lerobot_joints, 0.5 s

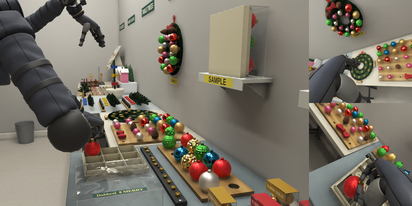R joints 15 37 -63 129 -9 -89 72, 375 -117 57, 6 -1 -100, 100 -7 6, 2, tips 17 33 106, 18 58 108, 7 43 68, -10 41 61, -22 41 55. L joints 92 42 -64 106 66 -97 57, 559 170 427, 0 0 -100, -100 0 0, 96, tips 15 12 123, 21 -106 124, 4 -106 125, -13 -107 122, -28 -104 102. Torso joints 762. Base. Camera -111 -965 377, 68 72 -18, 73 -69 0
{"right_j1.pos": 15.1, "right_j2.pos": 37.3, "right_j3.pos": -63.0, "right_j4.pos": 129.2, "right_j5.pos": -8.7, "right_j6.pos": -88.7, "right_j7.pos": 72.1, "right_grip.pos": 2, "right_thumb_x.pos": 17.4, "right_thumb_y.pos": 33.5, "right_thumb_z.pos": 106.0, "right_index_x.pos": 18.3, "right_index_y.pos": 57.8, "right_index_z.pos": 108.0, "right_middle_x.pos": 6.7, "right_middle_y.pos": 43.3, "right_middle_z.pos": 68.5, "right_ring_x.pos": -10.3, "right_ring_y.pos": 41.1, "right_ring_z.pos": 60.8, "right_little_x.pos": -21.5, "right_little_y.pos": 40.5, "right_little_z.pos": 55.2, "left_j1.pos": 91.7, "left_j2.pos": 42.1, "left_j3.pos": -64.2, "left_j4.pos": 106.4, "left_j5.pos": 65.8, "left_j6.pos": -97.4, "left_j7.pos": 56.8, "left_grip.pos": 100, "left_thumb_x.pos": 15.1, "left_thumb_y.pos": 12.0, "left_thumb_z.pos": 123.1, "left_index_x.pos": 21.1, "left_index_y.pos": -105.7, "left_index_z.pos": 124.2, "left_middle_x.pos": 4.0, "left_middle_y.pos": -106.2, "left_middle_z.pos": 125.3, "left_ring_x.pos": -12.5, "left_ring_y.pos": -106.9, "left_ring_z.pos": 121.5, "left_little_x.pos": -28.1, "left_little_y.pos": -104.4, "left_little_z.pos": 102.2, "t1.pos": 762.0, "forward.pos": 0.0, "left.pos": 0.0, "turn_left.pos": 0.0}

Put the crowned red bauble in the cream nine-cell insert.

{"right_j1.pos": 14.5, "right_j2.pos": 37.3, "right_j3.pos": -63.3, "right_j4.pos": 128.0, "right_j5.pos": -9.5, "right_j6.pos": -87.2, "right_j7.pos": 72.6, "right_grip.pos": 0, "right_thumb_x.pos": 17.1, "right_thumb_y.pos": 34.4, "right_thumb_z.pos": 105.2, "right_index_x.pos": 18.7, "right_index_y.pos": 54.6, "right_index_z.pos": 106.5, "right_middle_x.pos": 6.6, "right_middle_y.pos": 43.3, "right_middle_z.pos": 69.1, "right_ring_x.pos": -10.5, "right_ring_y.pos": 41.4, "right_ring_z.pos": 60.5, "right_little_x.pos": -21.1, "right_little_y.pos": 40.5, "right_little_z.pos": 55.2, "left_j1.pos": 91.7, "left_j2.pos": 42.1, "left_j3.pos": -64.2, "left_j4.pos": 106.4, "left_j5.pos": 65.8, "left_j6.pos": -97.4, "left_j7.pos": 56.8, "left_grip.pos": 100, "left_thumb_x.pos": 15.1, "left_thumb_y.pos": 12.0, "left_thumb_z.pos": 123.1, "left_index_x.pos": 21.1, "left_index_y.pos": -105.7, "left_index_z.pos": 124.2, "left_middle_x.pos": 4.0, "left_middle_y.pos": -106.2, "left_middle_z.pos": 125.3, "left_ring_x.pos": -12.5, "left_ring_y.pos": -106.9, "left_ring_z.pos": 121.5, "left_little_x.pos": -28.1, "left_little_y.pos": -104.4, "left_little_z.pos": 102.2, "t1.pos": 762.0, "forward.pos": 0.0, "left.pos": 0.0, "turn_left.pos": 0.0}
